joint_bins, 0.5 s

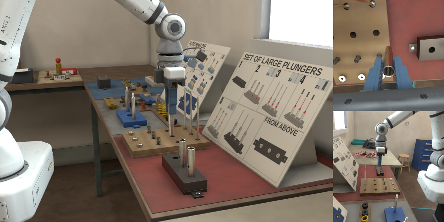R joints -12 17 110 1 52 1, 519 99 127, 0 1 -100, 18 -98 -1, 17. Torso joints 363. Camera 403 -899 392, 10 96 -26, 99 -11 -2

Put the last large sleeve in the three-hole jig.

169 123 135 128 126 87 1 128
